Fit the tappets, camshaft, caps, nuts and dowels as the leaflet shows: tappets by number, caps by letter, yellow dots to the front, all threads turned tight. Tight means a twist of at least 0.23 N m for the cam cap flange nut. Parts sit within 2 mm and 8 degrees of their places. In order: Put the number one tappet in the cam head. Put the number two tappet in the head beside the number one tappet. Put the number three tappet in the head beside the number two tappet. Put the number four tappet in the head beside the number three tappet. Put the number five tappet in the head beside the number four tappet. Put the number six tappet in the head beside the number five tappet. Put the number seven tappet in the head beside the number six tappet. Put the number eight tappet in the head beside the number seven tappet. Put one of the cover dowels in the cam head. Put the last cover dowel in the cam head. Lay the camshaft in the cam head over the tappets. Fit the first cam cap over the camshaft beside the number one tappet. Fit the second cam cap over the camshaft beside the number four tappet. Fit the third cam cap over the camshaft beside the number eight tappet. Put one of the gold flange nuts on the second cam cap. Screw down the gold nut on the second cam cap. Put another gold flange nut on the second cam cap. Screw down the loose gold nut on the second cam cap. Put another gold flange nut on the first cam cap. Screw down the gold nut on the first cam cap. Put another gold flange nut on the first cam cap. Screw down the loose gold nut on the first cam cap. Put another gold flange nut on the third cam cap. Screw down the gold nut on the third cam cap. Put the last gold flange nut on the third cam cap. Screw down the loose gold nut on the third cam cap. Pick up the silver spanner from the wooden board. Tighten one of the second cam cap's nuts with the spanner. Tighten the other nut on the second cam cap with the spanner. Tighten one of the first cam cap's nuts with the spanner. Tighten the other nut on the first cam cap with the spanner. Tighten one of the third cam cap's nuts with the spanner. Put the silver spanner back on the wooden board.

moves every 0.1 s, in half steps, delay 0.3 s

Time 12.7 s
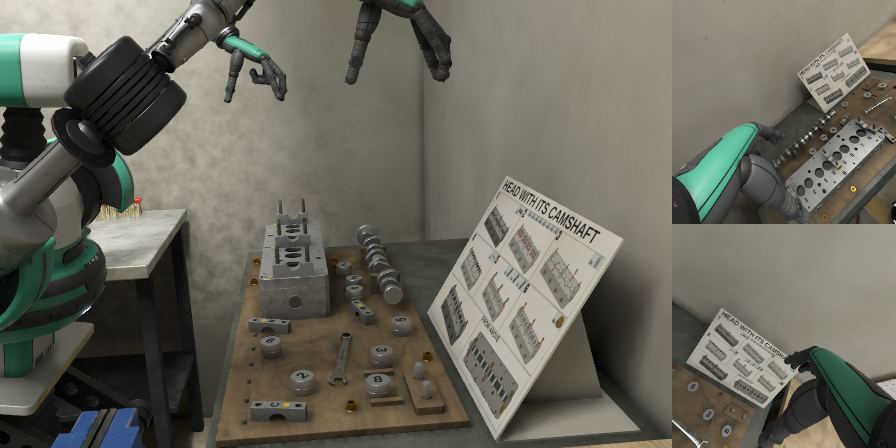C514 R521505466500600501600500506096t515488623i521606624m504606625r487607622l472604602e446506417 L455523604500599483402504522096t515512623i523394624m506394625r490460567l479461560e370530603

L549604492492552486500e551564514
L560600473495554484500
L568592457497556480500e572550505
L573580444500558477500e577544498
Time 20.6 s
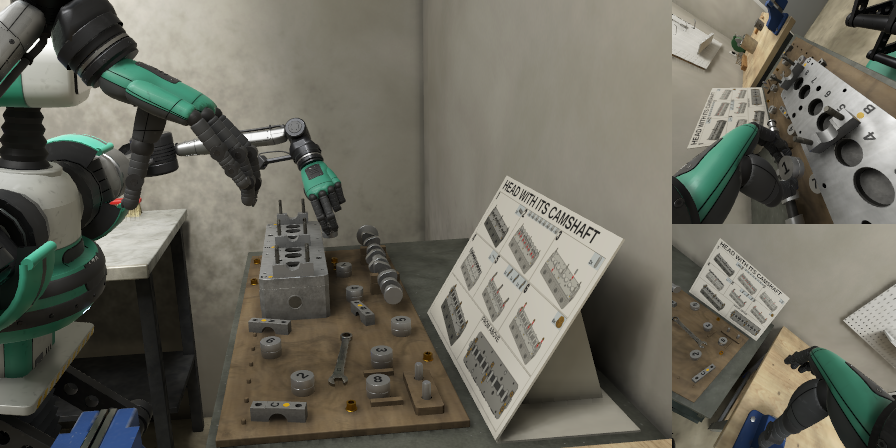C514 R463531404500600500600500507096t515488623i521606624m504606625r487607622l472604602e403541352 L489587588530595511466500594028t515476624i524432625m506433625r490459557l478459552e387549607

Re497498500 L451496571498428501500e431528493
L452498572501428502500
L457498569501432502500
R499502498 L463506557501444502500
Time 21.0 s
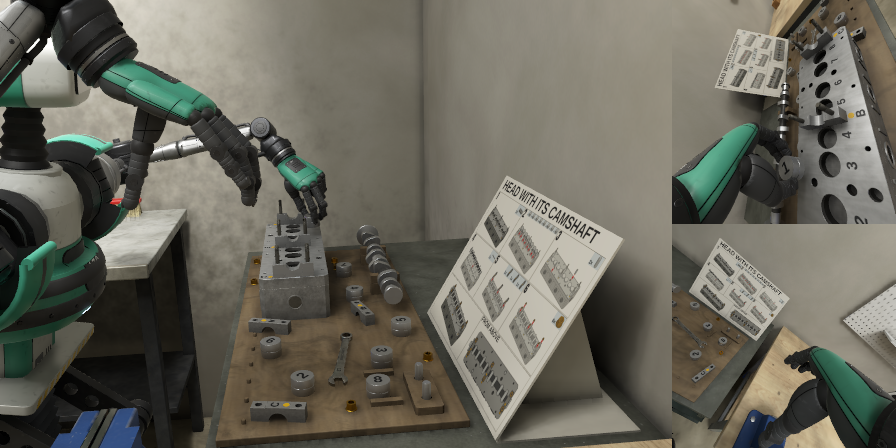C514 R463531404500600500600500507096t515488623i521606624m504606625r487607622l472604602e403541352 L479586603520595523425500566028t515476624i524432625m506433625r490458556l478458551e371554606

L472510542500458500500
L484510525500474500500
L491510512500488500500
hold
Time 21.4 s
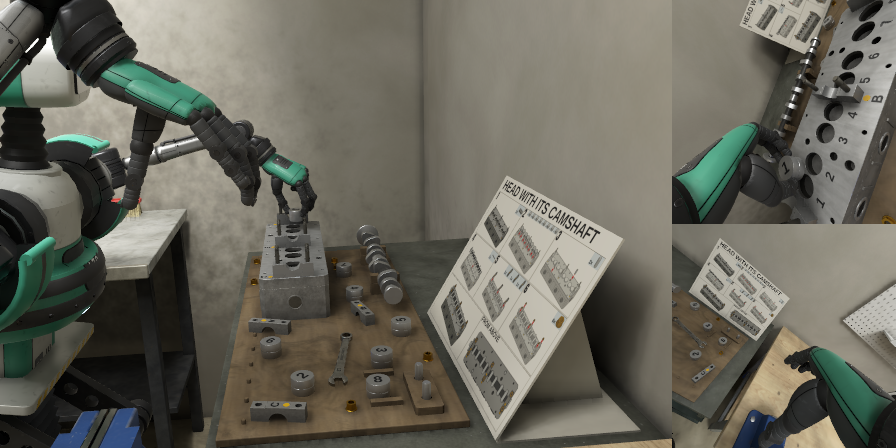C514 R463531403500600500600500507096t515488623i521606624m504606625r487607622l472604602e402541352 L471586615510595529405500531028t515476624i524432625m506433625r490458556l478458551e362556604

L500502500501498502500
L500500500
hold
hold
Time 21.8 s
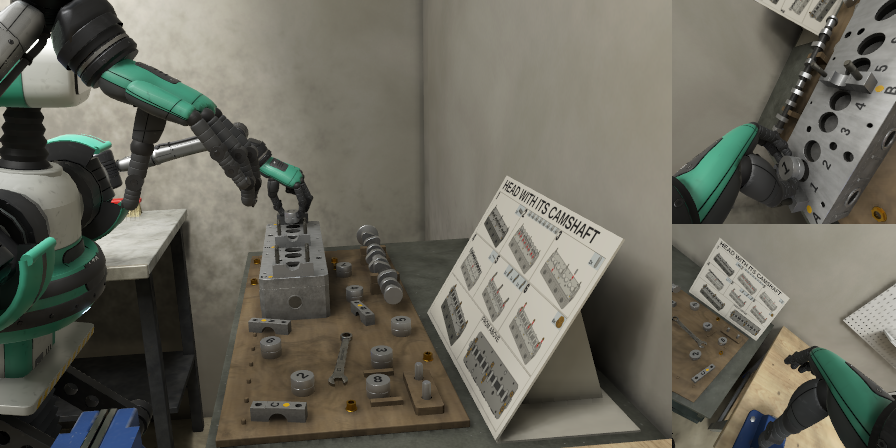C514 R463531403500600500600500507096t515488623i521606624m504606625r487607622l472604602e402541352 L470588617508595530403500526028t515476624i524432625m506433625r490458556l478458551e361557604

L501508504
L501514507
L501516504
L501510502
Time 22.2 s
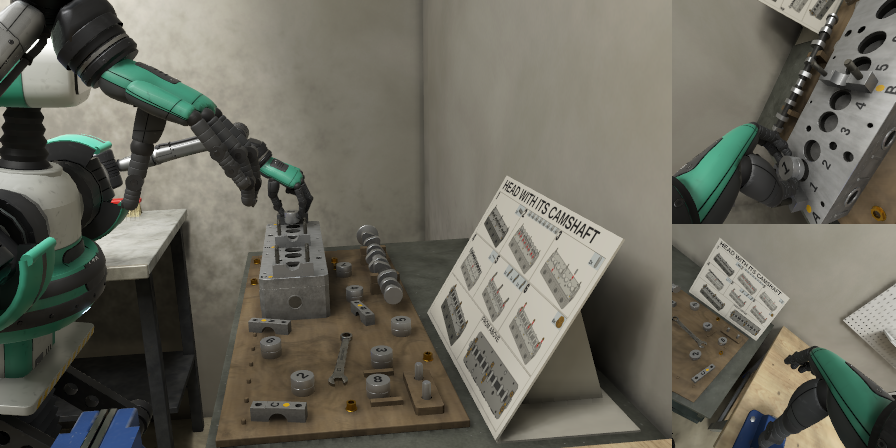C514 R463531403500600500600500507096t515488623i521606624m504606625r487607622l472604602e402541352 L470589617508595530403500525028t515476624i524432625m506433625r490458556l478458551e361556604

L502506499502490499500
L500502497502480499500
L502500499500480500500
L501500502500484500500
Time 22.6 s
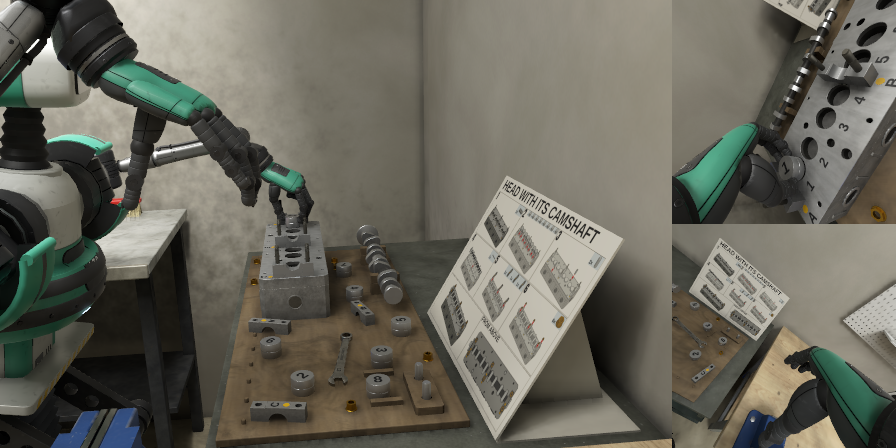C514 R463531403500600500600500507096t515488623i521606624m504606625r487607622l472604602e402541352 L470591618507595530403500523028t515476624i524432625m506433625r490458556l478458551e361556604

L501500502500486500500
L498500501500486500500e500504500
L497500500500486500500
L497500500500488500500
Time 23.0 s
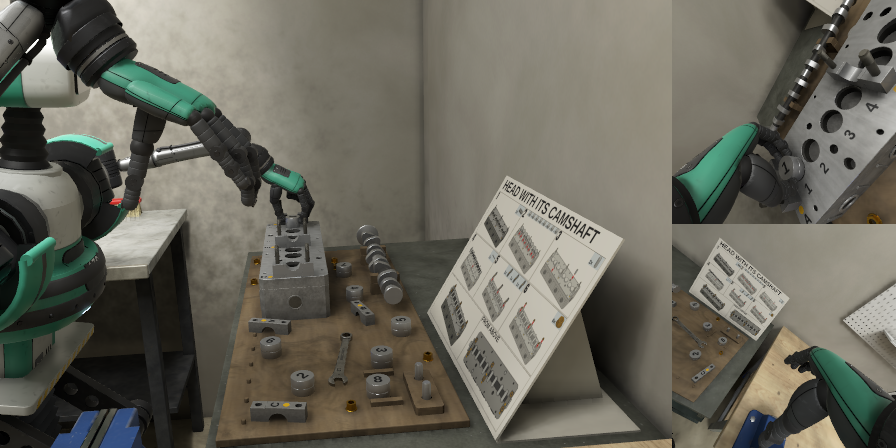C514 R463531403500600500600500507096t515488623i521606624m504606625r487607622l472604602e402541352 L470592618503595531401500510028t515476624i524432625m506433625r490458556l478458551e362556604

L499504498
L500508500500502500500
L500508500500510500500
L500504500500514500500
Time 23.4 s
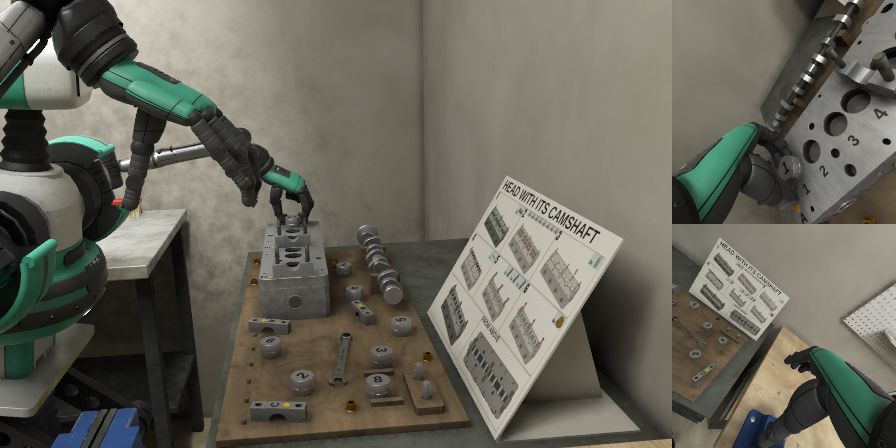C514 R463531403500600500600500507096t515488623i521606624m504606625r487607622l472604602e403541352 L470592618501595531400500503028t515476624i524432625m506433625r490458556l478458551e362556604

hold
hold
hold
Lt501493499i499504499m500503499
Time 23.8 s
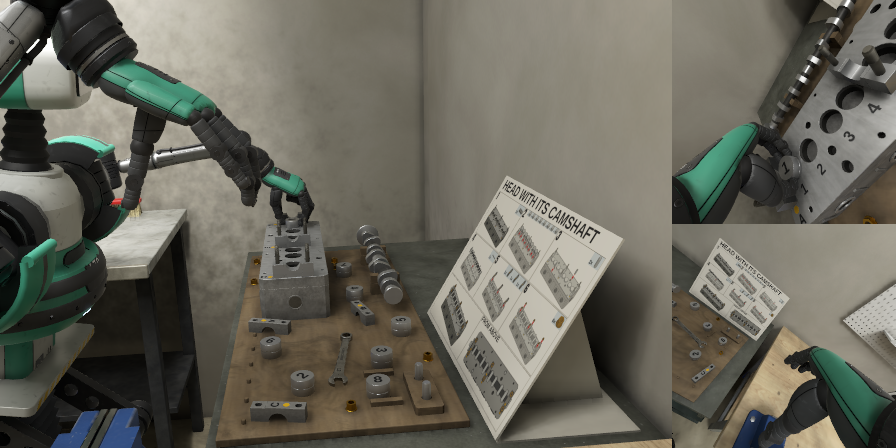C514 R463531403500600500600500507096t515488623i521606624m504606625r487607622l472604602e403541352 L470593618503595531400500510028t515476624i524432625m506433625r490458556l478458551e362556604

L500498500t500499500i500500501m500501500
L500496500t500501500i500499500m500499500
L500494500t500501500i500498500m500498500
L501484494t500502500i500498500m500498500
L500472487500502500500t500502500i500497500m500496500r500500501
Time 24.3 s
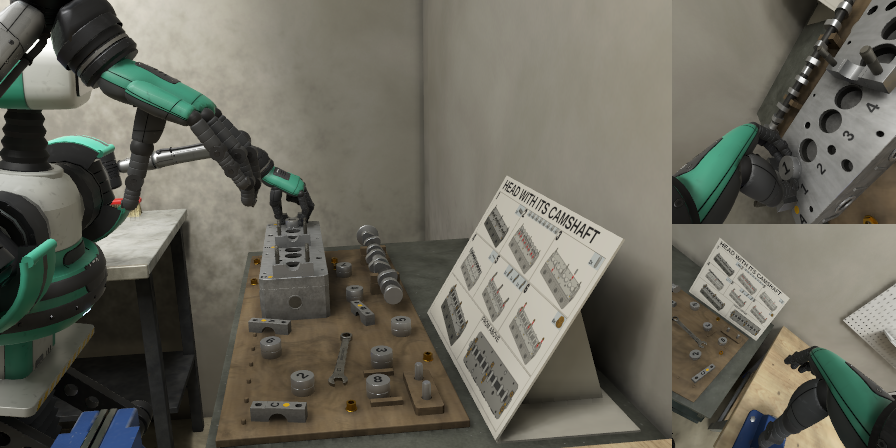C514 R463531403500600500600500507096t515488623i521606624m504606625r487607622l472604602e403541352 L470593618503595531400500510031t515478625i524431626m506432625r490458556l478458551e362556604

L501460466497502500500t500507500i500492500m500491500r500502503l500500503
L506454442497502500500t500505500r500502506l501502505
L509452414496502501500r500501504l501503504
L510452396494504502500r500500503l501502504
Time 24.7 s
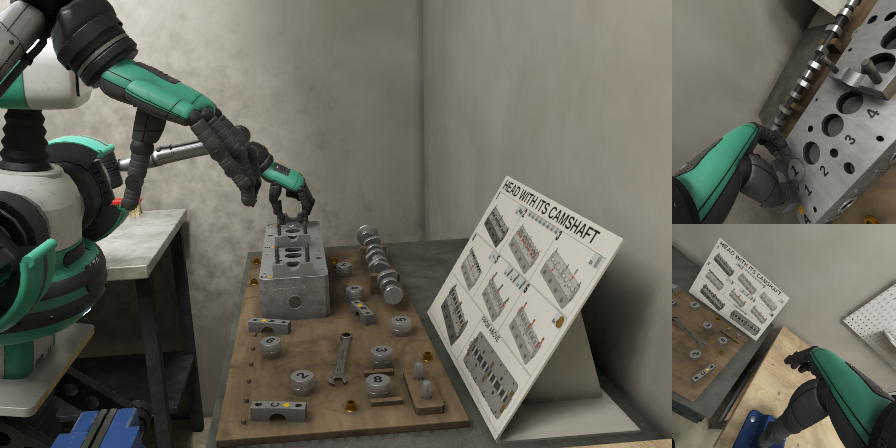C514 R463531403500600500600500507096t515488623i521606624m504606625r487607622l472604602e403541352 L470588615504595530401500510039t515481625i524427626m506427625r490459557l478458552e362556604

L512452385493504501500r500500502
L512456382493504501500r500500502
L511466377491504502500r500500502l500500502
L511476375491504502500r500500502
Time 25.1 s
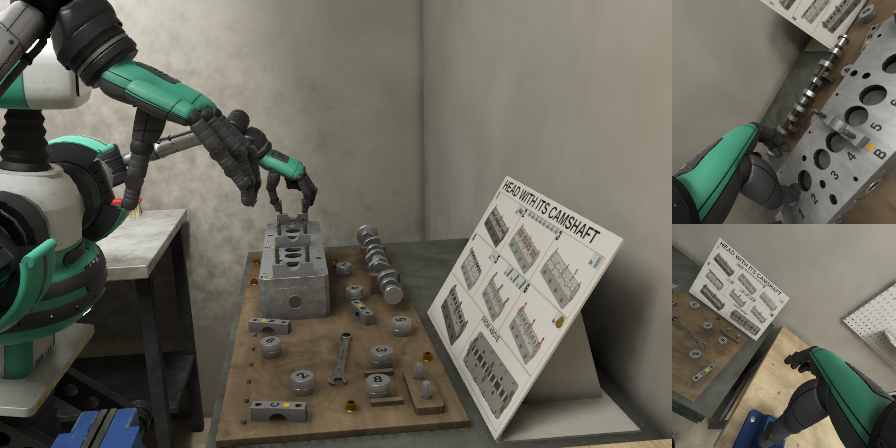C514 R463531403500600500600500507096t515488623i521606624m504606625r487607622l472604602e403541352 L472578595504596527401500513047t515484625i524422626m506422625r490460563l479461557e368554606

L511488375491504502500r500500502
L513494373493504501500e576474500
Re493496501 L513498373493504501500e582466495
L512500372493504501500e586464487
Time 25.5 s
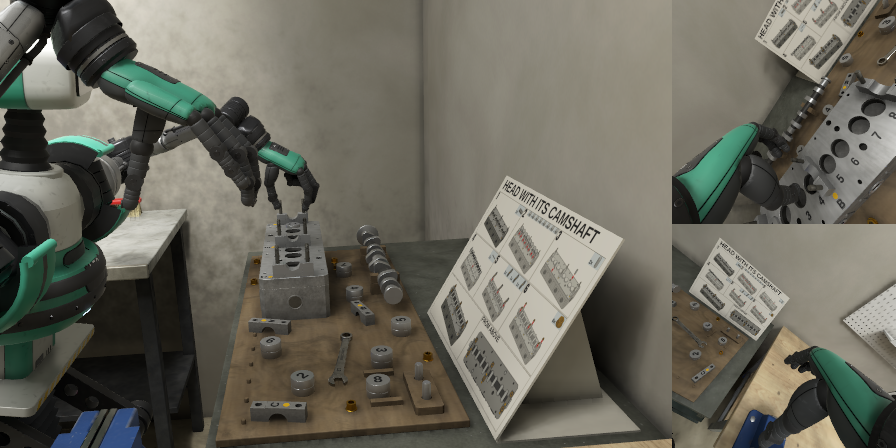C514 R463531403500600500600500507096t515488623i521606624m504606625r487607622l472604602e403541352 L474573570504598522401500515047t515484625i524422626m506422625r490460565l478461559e380550607

L513502373491504502500e592462479
L512506372491504502500
L514510375491504502500
L513520376493506501500
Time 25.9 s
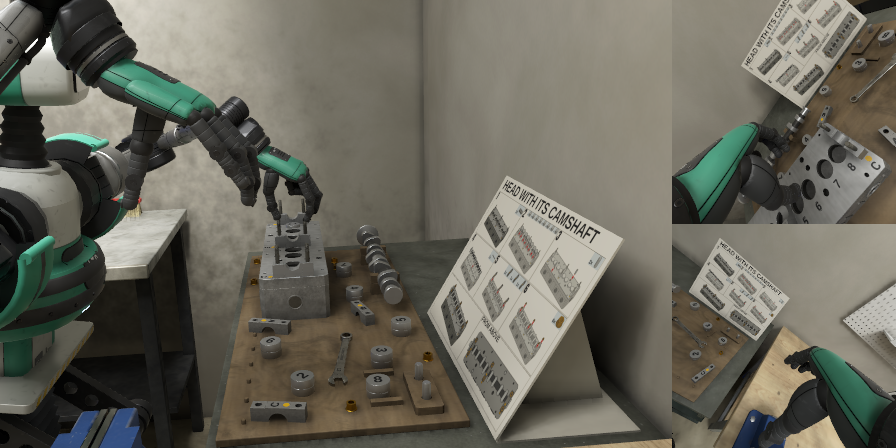C514 R463531403500600500600500507096t515488623i521606624m504606625r487607622l472604602e402541352 L476573543503599517402500518047t515484625i524422626m506422625r490460566l478461559e397543605

L511532377493504501500
L511542380493504501500e593484440
L512548382491504502500e588490434
L512550382493504501500e586500428
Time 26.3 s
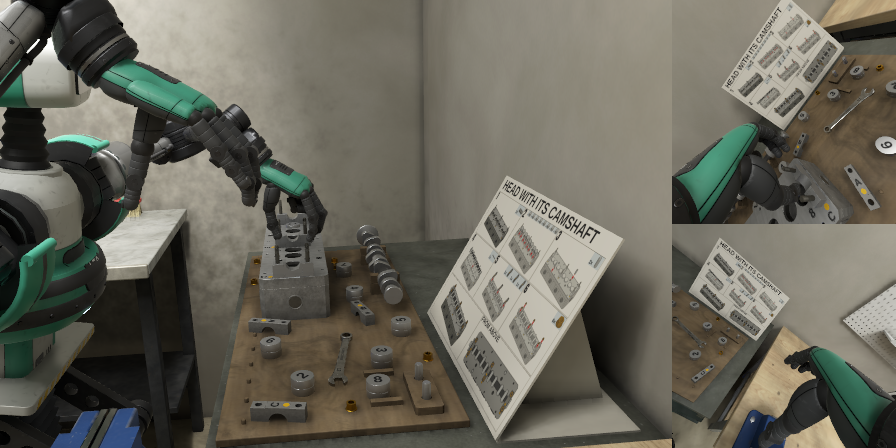C514 R463531403500600500600500507096t515488623i521606624m504606625r487607622l472604602e402541352 L478577518502599512402500521047t515484625i524422626m506422625r490460566l478461559e418537595

L512552382492504499500e581508422
L512552382492504499500e575512414
L512552382493504501500e568518409
L512550385493504501500e560524405
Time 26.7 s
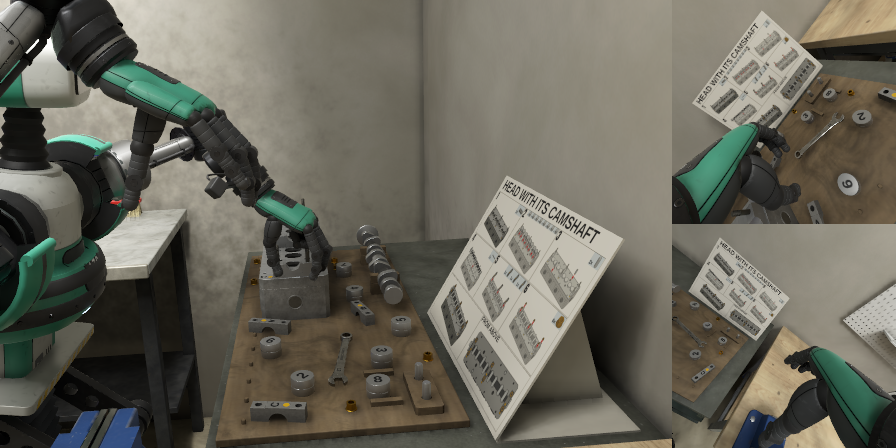C514 R463531403500600500600500507096t515488623i521606624m504606625r487607622l472604602e402541352 L481589490501600506403500524047t515484625i524422626m506422625r490460566l478461559e436536580

L510544396493504501500e547522413
L510540411493504501500e534520426
L508526435e523520444
L505518461e513514467
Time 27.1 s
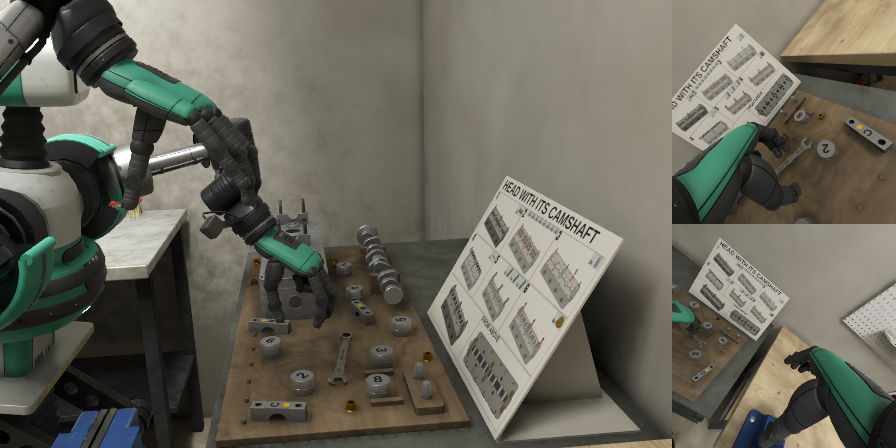C514 R463531403500600500600500507096t515488623i521606624m504606625r487607622l472604602e402541352 L482599468500600502404499526047t515484625i524422626m506422625r490460566l478461559e448540560

L505508484497500500500e505508486
hold
L500500500
L498500501
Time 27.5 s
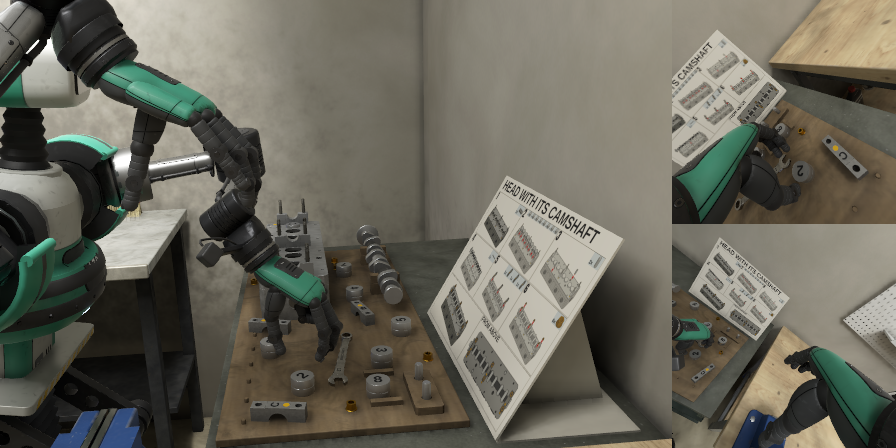C514 R463531403500600500600500507096t515488623i521606624m504606625r487607622l472604602e402541352 L483602460500600500404500527047t515484625i524422626m506422625r490460566l478461559e451543552

hold
hold
hold
hold
L498514501
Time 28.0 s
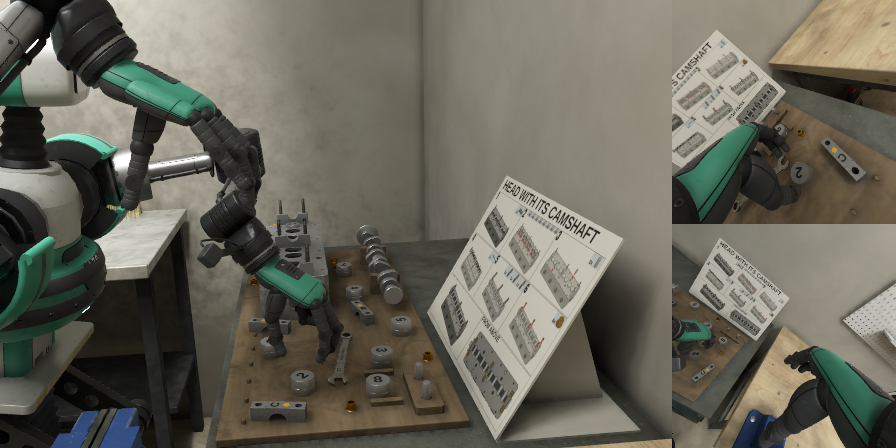C514 R463531403500600500600500507096t515488623i521606624m504606625r487607622l472604602e402540352 L483602460500600500404500527047t515484625i524422626m506422625r490460566l478461559e451543552

L497530500
L497544500
L499544498
L500536500
L500522500
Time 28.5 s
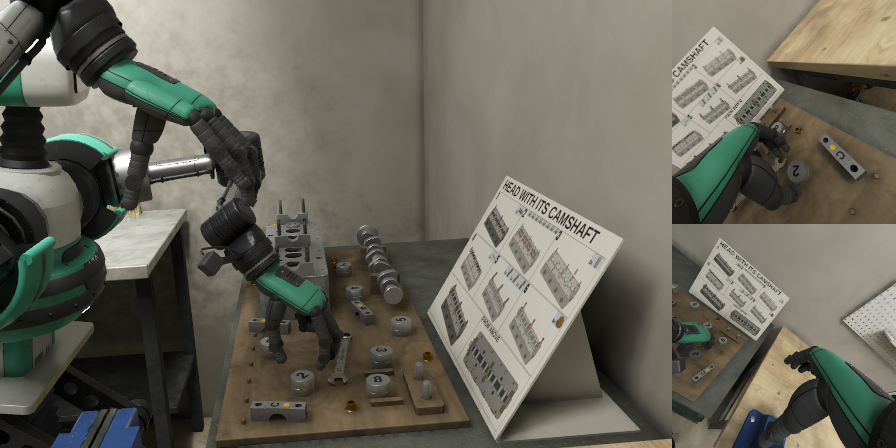C514 R463531403500600500600500507096t515488623i521606624m504606625r487607622l472604602e402540352 L483608460500600500404500527047t515484625i524422626m506422625r490460566l478461559e452546552

hold
hold
hold
Lt500495500i500506500m500505500
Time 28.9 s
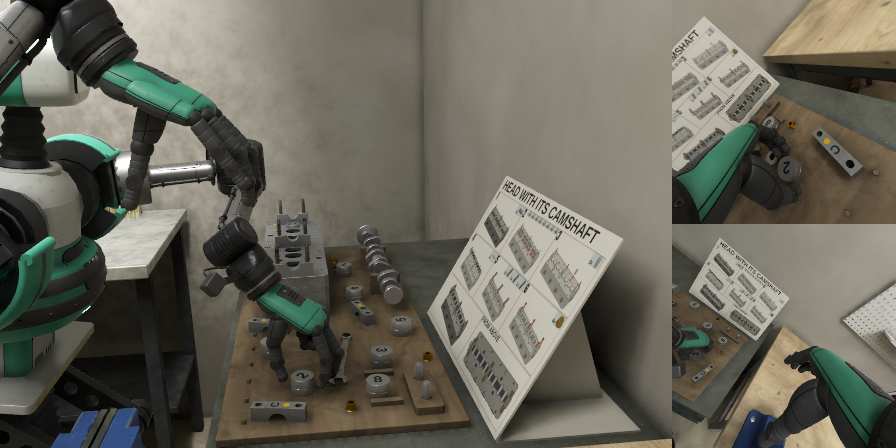C514 R463531403500600500600500507096t515488623i521606624m504606625r487607622l472604602e402540352 L483612460500600500404500527047t515484625i524422626m506422625r490460566l478461559e452549551

L500500500
Lt500495500i500506500m500505500
Lt500496500i500507500m500505500
Lt500496500i500507500m500505500
Lt500495500i500507500m500505500
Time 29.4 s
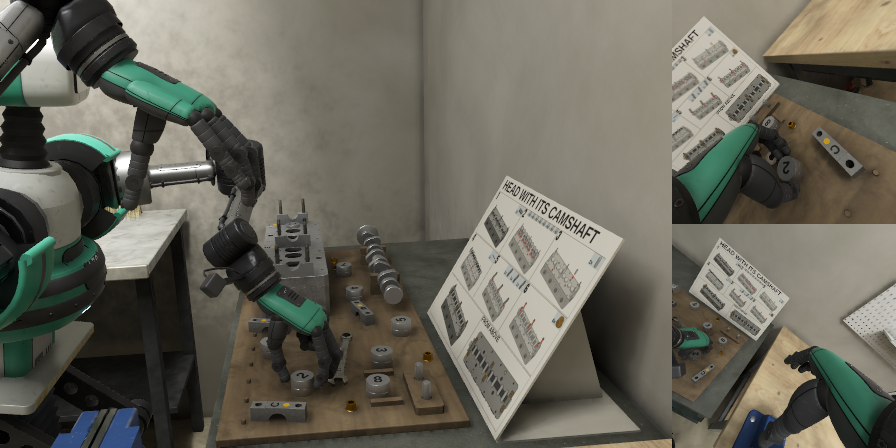C514 R463531403500600500600500507096t515488623i521606624m504606625r487607622l472604602e402540352 L483612460500600500404500527037t515480625i524428626m506427625r490460566l478461559e452549551

Lt500501500i500502500m500505500
Lm500502500
Lt500492498i499506498m500502499
Lt501485497i499508498m500503498r500500497l501500497
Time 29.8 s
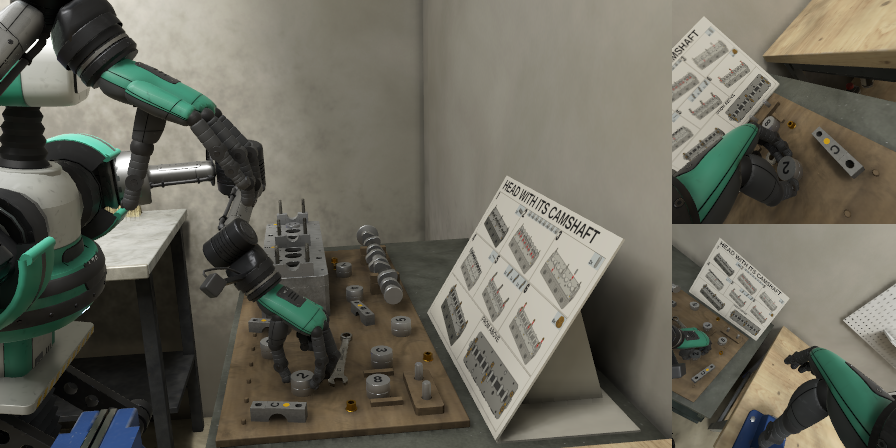C514 R463531403500600500600500507096t515488623i521606624m504606625r487607622l472604602e402540352 L483612460500600500404500527031t515479625i524433626m506433626r490460566l478461559e452549551

hold
Lr500500497
L500492503m500504499r500500497l501500498
L498480507i499508498l501500498e498484507
L497462522r500500497l500500498e493474523
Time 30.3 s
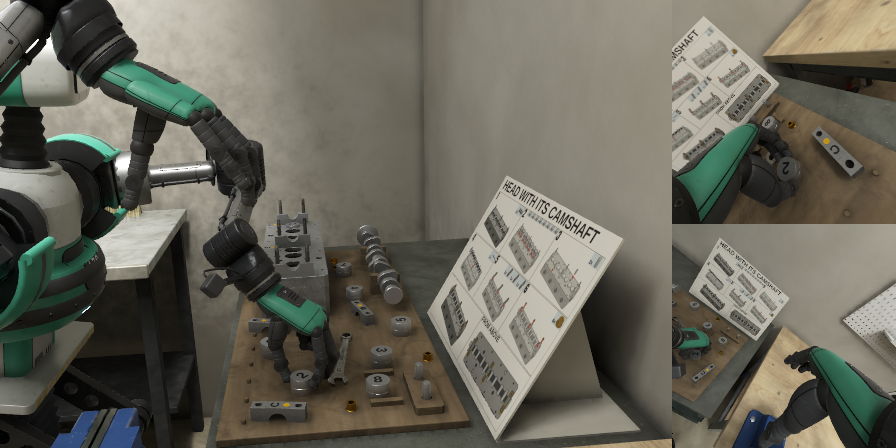C514 R463531403500600500600500507096t515488623i521606624m504606625r487607622l472604602e402540352 L483612460500600500404500527028t515477624i524434626m506433625r490460563l479461557e452549551

L495450542r500499497l500500498e485472542
L494442568500498500500t502486497i498509498m500505498l500500498e473472566
L492440590500496500500t502485497m500506498r500499498l500499498e459468585
L489438607500496500500t502484496i498510497r500499498
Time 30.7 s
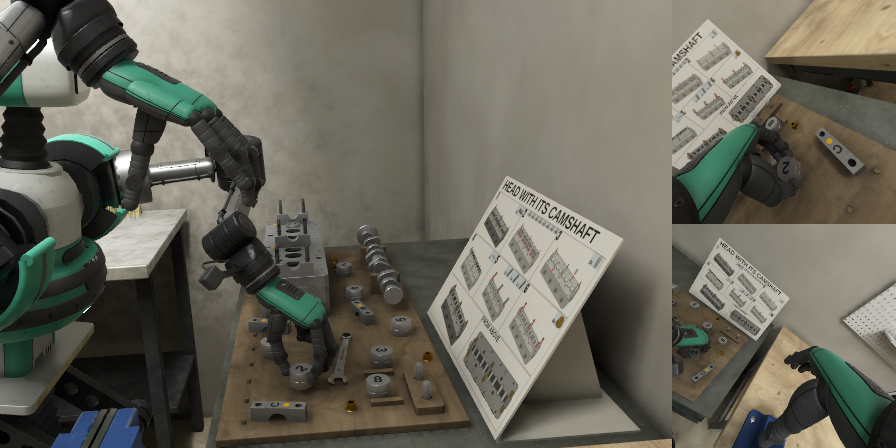C514 R463531403500600500600500507096t515488623i521606624m504606625r487607622l472604602e402541352 L482606464500600500404500527028t515477624i524434626m506433625r490460559l479461554e450545556

L490438614500496500500l500499499
L488440615501496502500r500499499l500499499
L488440615501496502500
L488438615501496502500e408488584
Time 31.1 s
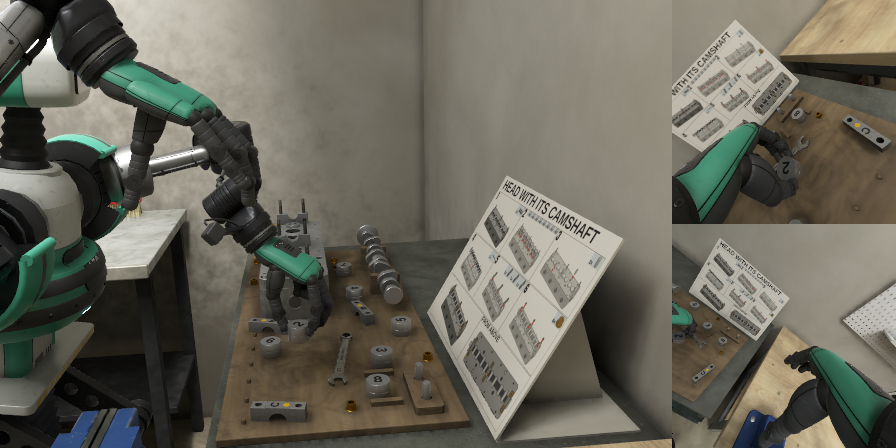C514 R463531403500600500600500507096t515488623i521606624m504606625r487607622l472604602e402541352 L481595481501600499403501525028t515477624i524434626m506433625r490459557l478460552e440540575

L490438617501496502500r499499499l500499499e404492575
L490440617501496502500e403502565
L488446618501494502500e399510556
L488454621
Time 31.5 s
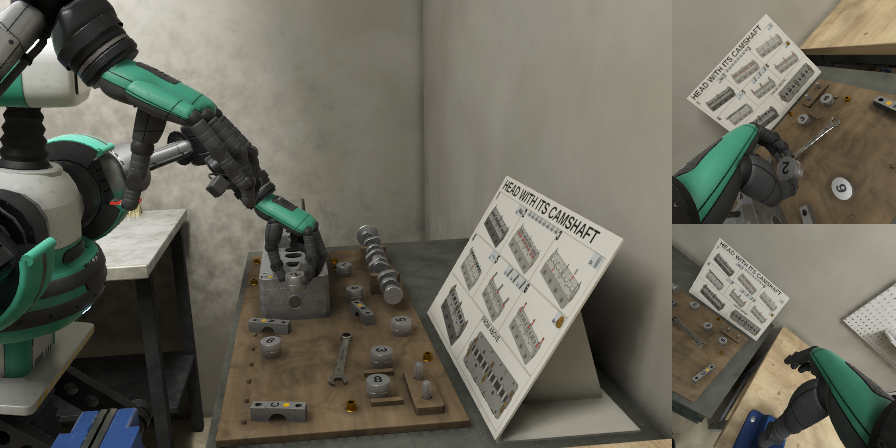C514 R463531403500600500600500507096t515488623i521606624m504606625r487607622l472604602e402541352 L479582508501600500402501522028t515477624i524434626m506433625r490458556l478459551e422538593

L489468623501496502500
L489480625500496500500
L488492628500494500500
L488498631501494502500
